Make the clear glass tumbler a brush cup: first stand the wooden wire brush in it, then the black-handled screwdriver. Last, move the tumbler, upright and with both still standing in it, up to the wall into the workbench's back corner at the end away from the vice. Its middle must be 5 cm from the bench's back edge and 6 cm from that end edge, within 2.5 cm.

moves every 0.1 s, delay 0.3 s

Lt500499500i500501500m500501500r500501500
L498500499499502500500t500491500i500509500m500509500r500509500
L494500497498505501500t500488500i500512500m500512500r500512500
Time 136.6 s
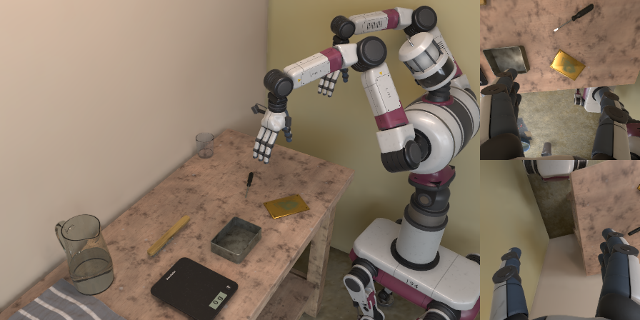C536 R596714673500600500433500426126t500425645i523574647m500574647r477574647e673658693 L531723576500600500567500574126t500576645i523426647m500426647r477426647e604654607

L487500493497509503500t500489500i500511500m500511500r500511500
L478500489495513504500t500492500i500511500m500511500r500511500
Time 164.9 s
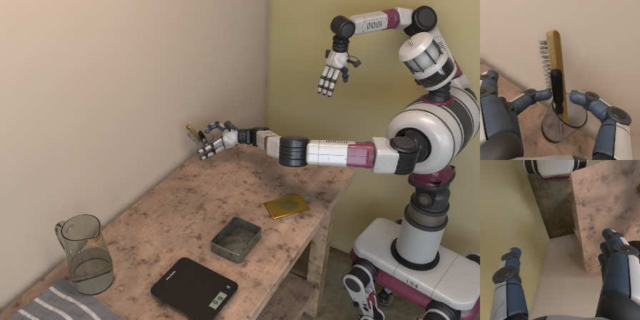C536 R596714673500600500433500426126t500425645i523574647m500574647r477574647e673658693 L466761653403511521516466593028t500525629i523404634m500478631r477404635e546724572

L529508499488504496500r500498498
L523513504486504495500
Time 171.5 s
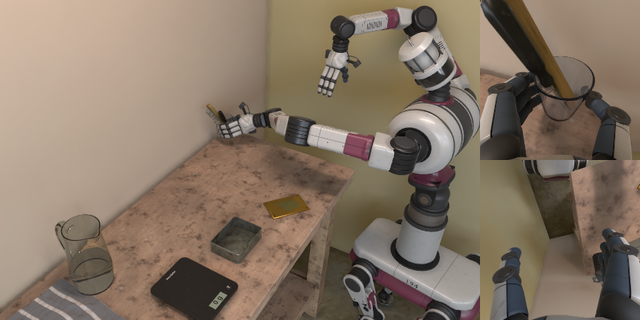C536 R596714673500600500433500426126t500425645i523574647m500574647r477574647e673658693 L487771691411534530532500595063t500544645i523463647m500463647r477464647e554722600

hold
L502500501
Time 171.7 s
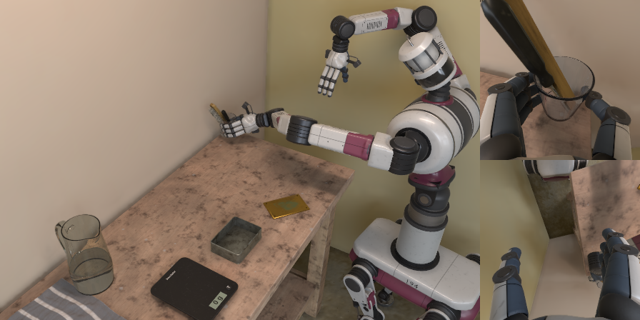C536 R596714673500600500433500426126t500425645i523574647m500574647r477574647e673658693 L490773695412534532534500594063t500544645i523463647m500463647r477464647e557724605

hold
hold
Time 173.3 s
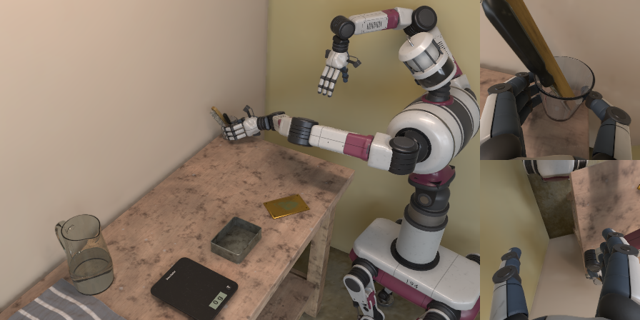C536 R596714673500600500433500426126t500425645i523574647m500574647r477574647e673658693 L490778696412534532534500594066t500545645i523462647m500462647r477463647e558727606

Lt500507500i500490500m500491500r500489500
Lt500516500i500483500m500483500r500482500
L501500500t500515500i500482500m500482500r500481500
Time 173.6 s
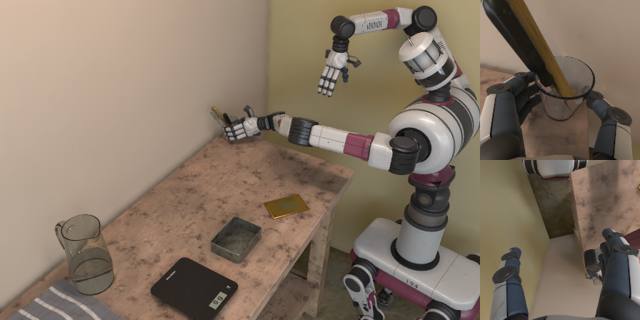C536 R596714673500600500433500426126t500425645i523574647m500574647r477574647e673658693 L491778696412534532534500594068t500546645i523460647m500460647r477461647e558727606

L505500498t500510500e498502496
L511499496
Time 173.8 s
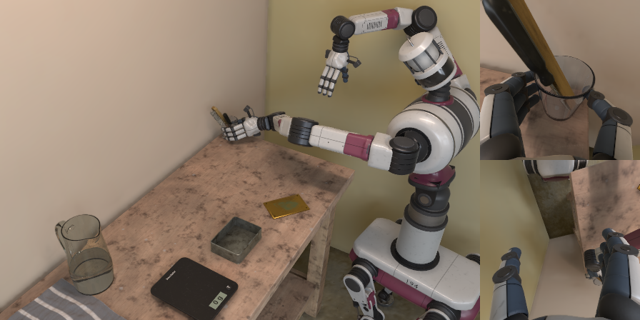C536 R596714673500600500433500426126t500425645i523574647m500574647r477574647e673658693 L491778696412535532534500594083t500552645i523452647m500452647r477452647e558727606

L522499491r500498500
L533496488
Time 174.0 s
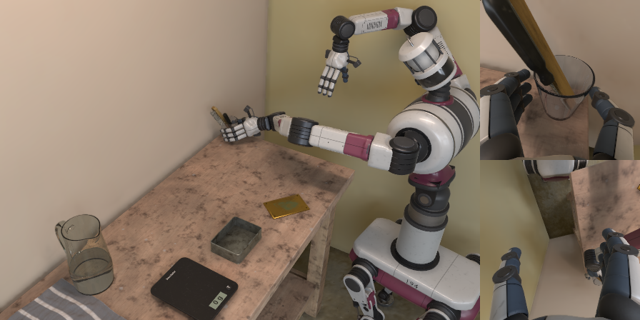C536 R596714673500600500433500426126t500425645i523574647m500574647r477574647e673658693 L491778696412535532534500594102t500561645i523441647m500441647r477441647e558727606

L542489484
L547480483
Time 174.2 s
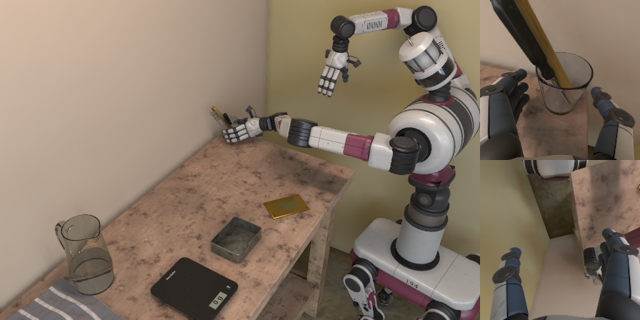C536 R596714673500600500433500426126t500425645i523574647m500574647r477574647e673658693 L494778695412535532534500594104t500561645i523440647m500440647r477440647e557727605

L546472483
L540469485
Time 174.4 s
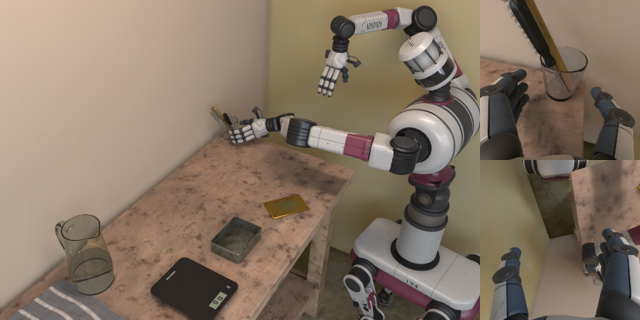C536 R596714673500600500433500426126t500425645i523574647m500574647r477574647e673658693 L504776692412534533535500594104t500562645i523440647m500440647r477439647e555723600

L528475490
L517484494
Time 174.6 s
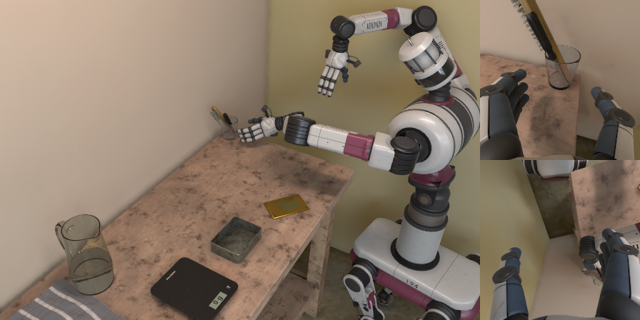C536 R596714673500600500433500426126t500425645i523574647m500574647r477574647e673658693 L512773689412534533535499594105t500562645i523440647m500440647r477439647e554721599

L508492497
hold
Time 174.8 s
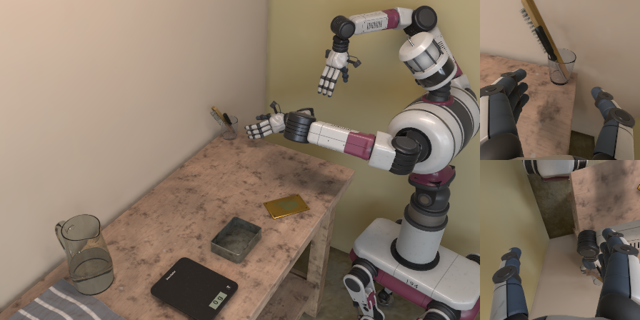C536 R596714673500600500433500426126t500425645i523574647m500574647r477574647e673658693 L519766686412534533535499594105t500562645i523440647m500440647r477439647e553716596

hold
hold
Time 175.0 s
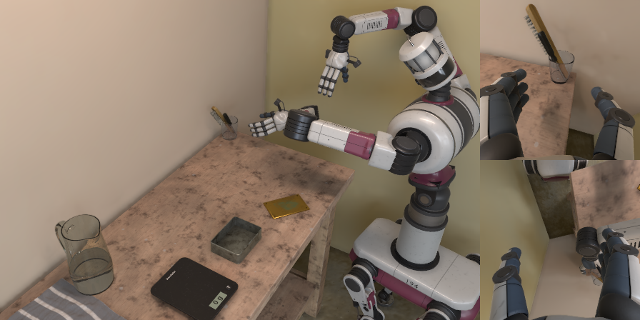C536 R596714673500600500433500426126t500425645i523574647m500574647r477574647e673658693 L522764685412534533535500594105t500562645i523440647m500440647r477439647e553713595

hold
hold
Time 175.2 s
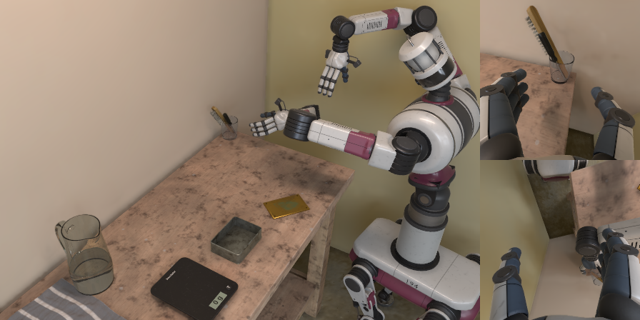C536 R596714673500600500433500426126t500425645i523574647m500574647r477574647e673658693 L522763685412534532534500594105t500562645i523440647m500440647r477439647e553713595

hold
hold
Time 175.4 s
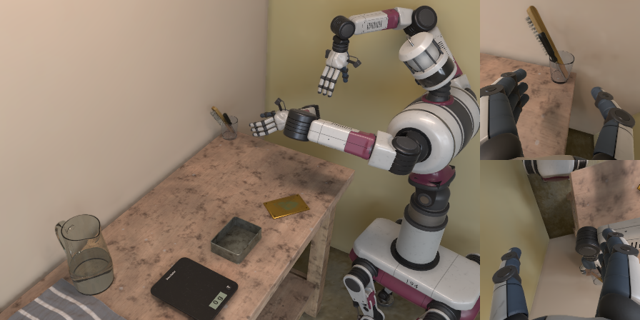C536 R596714673500600500433500426126t500425645i523574647m500574647r477574647e673658693 L522763685412535532534500594105t500562645i523440647m500440647r477439647e553713595

hold
hold
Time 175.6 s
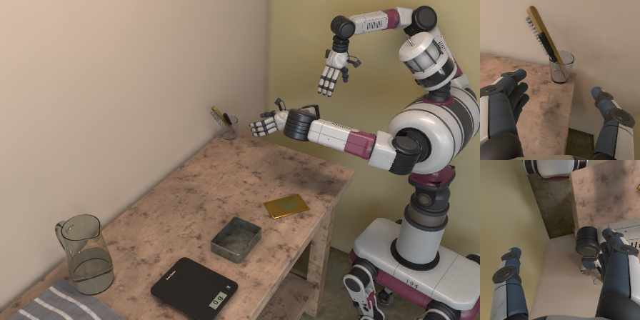C536 R596714673500600500433500426126t500425645i523574647m500574647r477574647e673658693 L522763685412535532534500594105t500562645i523440647m500440647r477439647e553713595

hold
hold
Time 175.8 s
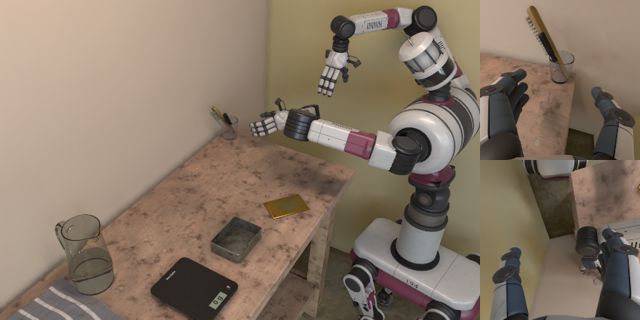C536 R596714673500600500433500426126t500425645i523574647m500574647r477574647e673658693 L522763685412535532534500594105t500562645i523440647m500440647r477439647e553713595

done
